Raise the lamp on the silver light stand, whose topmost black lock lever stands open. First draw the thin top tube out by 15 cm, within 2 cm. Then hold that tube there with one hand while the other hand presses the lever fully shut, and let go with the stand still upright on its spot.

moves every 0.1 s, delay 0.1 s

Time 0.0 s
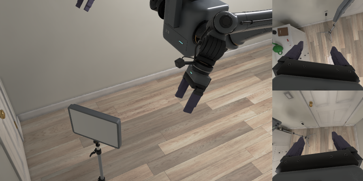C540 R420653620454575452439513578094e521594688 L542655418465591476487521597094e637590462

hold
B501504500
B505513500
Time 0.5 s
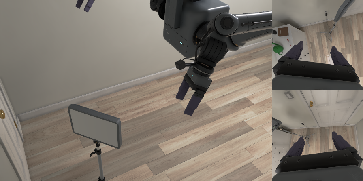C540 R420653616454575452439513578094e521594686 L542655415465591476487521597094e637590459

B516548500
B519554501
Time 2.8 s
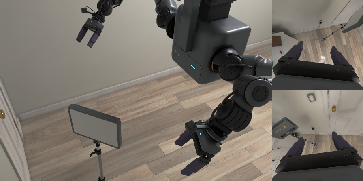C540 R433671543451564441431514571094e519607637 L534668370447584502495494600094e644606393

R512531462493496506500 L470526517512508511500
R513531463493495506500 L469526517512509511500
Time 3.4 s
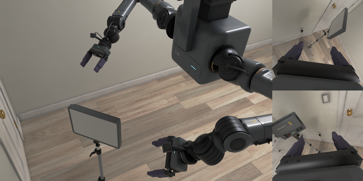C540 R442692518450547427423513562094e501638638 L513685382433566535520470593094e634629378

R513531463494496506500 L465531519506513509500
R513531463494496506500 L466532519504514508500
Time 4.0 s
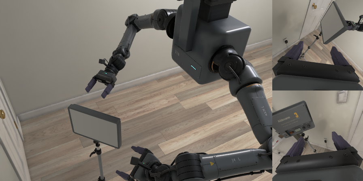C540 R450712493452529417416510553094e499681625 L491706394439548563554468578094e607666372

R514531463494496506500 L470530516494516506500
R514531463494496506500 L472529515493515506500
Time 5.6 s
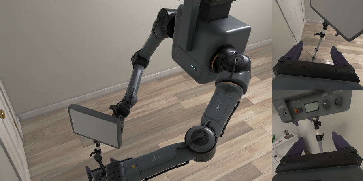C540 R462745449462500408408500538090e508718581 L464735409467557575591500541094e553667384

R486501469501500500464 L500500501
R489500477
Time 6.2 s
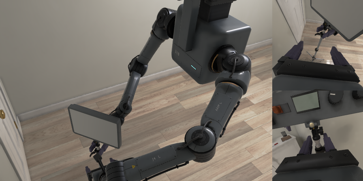C540 R455745433461500408408500539040e505718564 L463735409466557575591500541094e553667384

R500500500
R500500500500501500460
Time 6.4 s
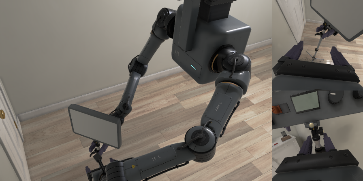C540 R455745432461500408408500539040e504718564 L463735409466557575591500541094e553667384

hold
hold
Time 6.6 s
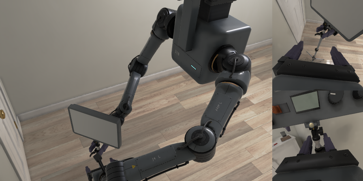C540 R455745432461500408408500539040e505718564 L463735409466557575591500541094e553667384

hold
hold
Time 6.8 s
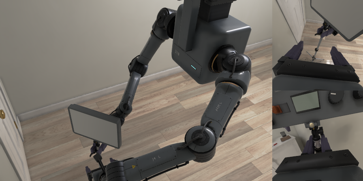C540 R455745432461500408408500539023e505718564 L463735409466557575591500541094e553667384

hold
R500499500
R500493500
R500484500 L500501502499500500486
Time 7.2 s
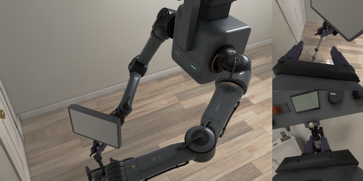C540 R455745432461500408408500539022e505718564 L463735409466557575591500541094e553667384

R499470500 L496507512
R499460500 L492515523500501500500e496507505
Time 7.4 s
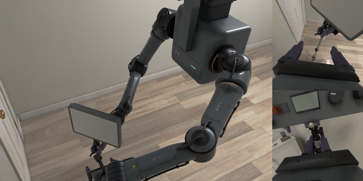C540 R455744433460501408408500540022e504718565 L464735409467557575591500541094e554667384

R499453500499499500500 L489522534e492512509
R500451499 L487525540
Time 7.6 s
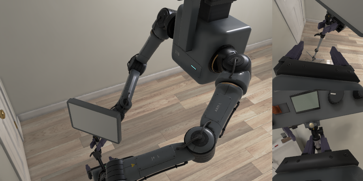C540 R455735433460501408408500540022e502717568 L462739414467557575592500540084e553669385

R500451499 L486528543500500500500
R499456500 L486527542
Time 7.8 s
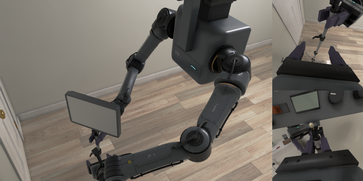C540 R455724432461501408408500539022e500716570 L459744423468557575592500540080e551673388

R499464500 L488524535
R499474500 L490519526
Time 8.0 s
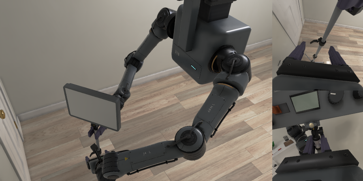C540 R455717432461501408408500539022e497714571 L457749430468557575592500539080e547677393

R500485500 L492513517
L494508510
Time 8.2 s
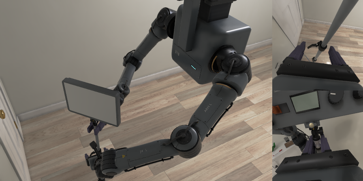C540 R455709433461501408408500539022e496713571 L454755439468557575592500539080e545679396

L498504504
hold
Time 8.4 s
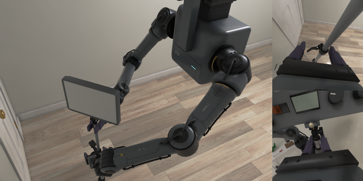C540 R455708433461501408408500539022e495713571 L452757441468557575592500540080e543680399

L500500499
hold
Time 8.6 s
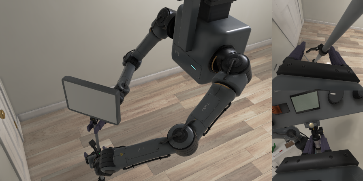C540 R455708433461501408408500539022e495713571 L453757442468557575592500540080e543680399

L500500500500500500483
L500500501500499500500
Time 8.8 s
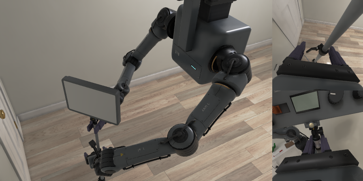C540 R455708433461501408408500539022e495713571 L453757442468557575592500540080e543681399

L501500501500497500475
L501500500500494500500
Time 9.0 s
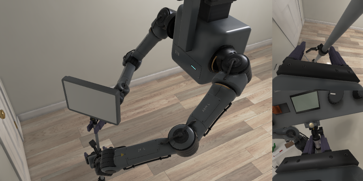C540 R455708432461501408408500539022e495713571 L453757442467558575591500541080e544681398

L501500499500490500469
L503500500500488500500
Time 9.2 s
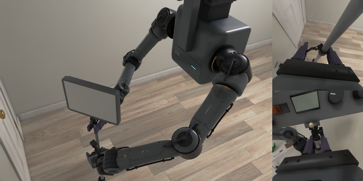C540 R455708433461501408408500539022e495713571 L453757441462558572589500546060e547682397

L502499500500486501487
L500499500500485500500
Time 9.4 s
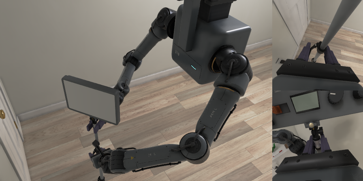C540 R454708433460500408408500540022e495713571 L454757441455558568584500555043e553685393

L499499498500484500460
L500499498500484501500
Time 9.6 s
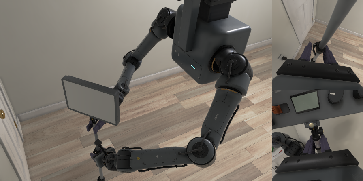C540 R454708433460500408408500540022e495713571 L454757441448558562577500564037e559688391

L500499498501484501500e524515500
L500499499501485500500
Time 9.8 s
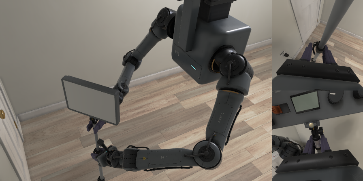C540 R454708433461500408408500539022e495713571 L454757440440558555568501573036e565691390

L500499500501488500500
L499499501500493500500
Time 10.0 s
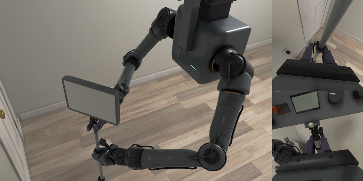C540 R455708433461500408408500539022e495713571 L455757440435558549560500580035e570694391

hold
hold
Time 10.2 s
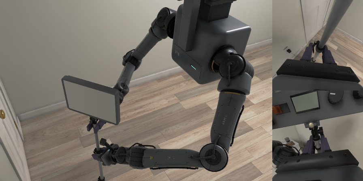C540 R455708433462500408408500538022e495712572 L455757440433558547558500582034e572695391

L498499501
hold
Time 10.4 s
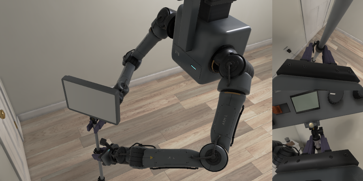C540 R455708433462500408408500538022e495712572 L455757440433558547558500582034e572695391

R500501499500501500515 L498499501500499501514
hold
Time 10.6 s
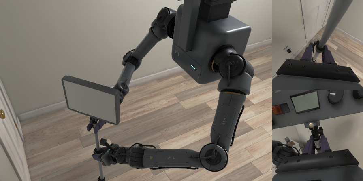C540 R455708433462500408408500538022e495712571 L455757440433558547558500582034e572695391

hold
L499500502500499500500
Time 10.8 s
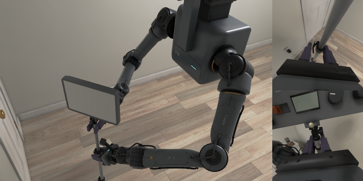C540 R455708432461500408408500539028e495713571 L455757440433557547557500582047e572695391

hold
hold
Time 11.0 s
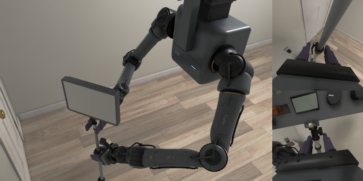C540 R454708432461500408408500539037e495713571 L454757440433558546557500582048e572695391

R500501500501500500540 L500500499500500500540
R503501506501500500540 L504497497500500500540
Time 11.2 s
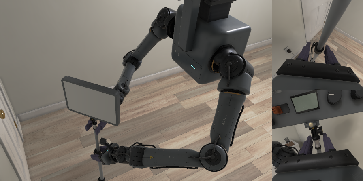C540 R455708432461500408408500539044e495713571 L455757440433558546557500582055e572695391

R506500514500500500540e506503514 L510492493500500500531
R511501526500500500528 L520484487
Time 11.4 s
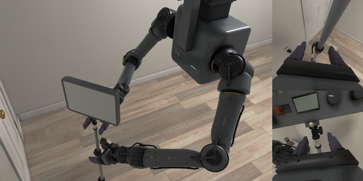C540 R455708434461500408408500539073e496713572 L456756439433558546557500582084e572695390

R516501536 L527477481
R518500542 L531474478
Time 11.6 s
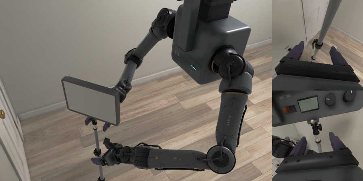C540 R458708441461501408408500539077e497713578 L461752436433558546557500582093e577693387

R518500543 L532473479
R516500538 L527476482
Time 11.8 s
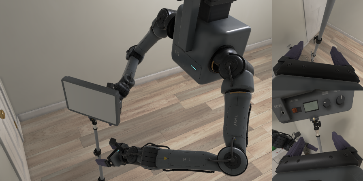C540 R462708450461501408408500539094e500712587 L468746431432558546556500583093e584689383

R513500529 L520482486
R507499517 L512489491
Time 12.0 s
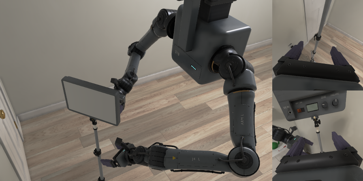C540 R466708458461501408408500539094e502710596 L474741427433558546557500582093e591684379

hold
hold
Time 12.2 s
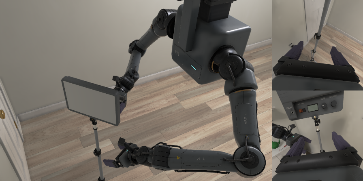C540 R467708461461501408408500539094e503708600 L476739426433558546557500582093e594681377

hold
hold
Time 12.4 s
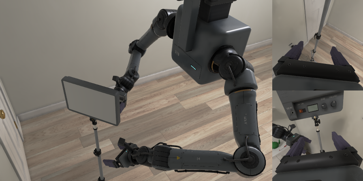C540 R467708461461500408408500539094e503708600 L476739426433558546557500582093e594681377

hold
hold
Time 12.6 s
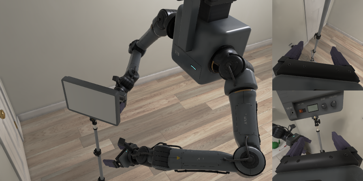C540 R467708461461500408408500539094e503708600 L476739426433558546557500582093e594681377

hold
hold
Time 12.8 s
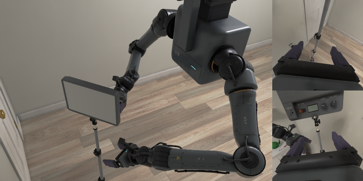C540 R467708461461500408408500539094e503708600 L476739426433558546557500582093e594681377

hold
hold
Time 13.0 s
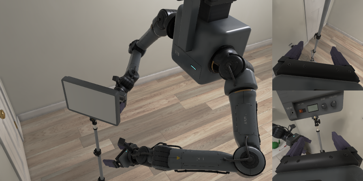C540 R467708461461500408408500539094e503708600 L476739426433558546557500582093e594681377

done
